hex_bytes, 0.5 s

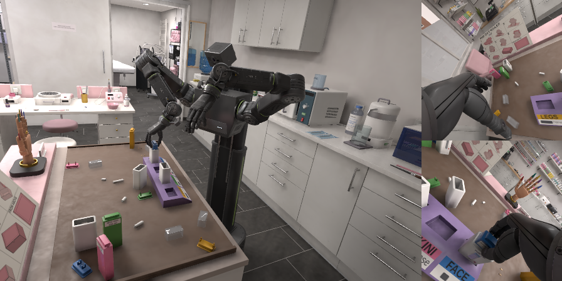R -231 480 1133, -1 100 2, -89 0 -46, 21, tips 12 22 105, 18 56 106, 4 55 105, -11 55 103, -23 50 92. L -23 268 834, 0 100 0, 57 0 82, 81, tips 13 10 103, 18 -89 104, 3 -90 105, -11 -90 102, -24 -88 86. Base. Camera 1452, 4 35 93, 99 -10 0

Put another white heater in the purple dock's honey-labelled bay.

7EE8036CE8008008008DC80079F8038008718067FE86D80580086D80280089E801800800800800800800000800800800800800800800800800800800800800800800800800800
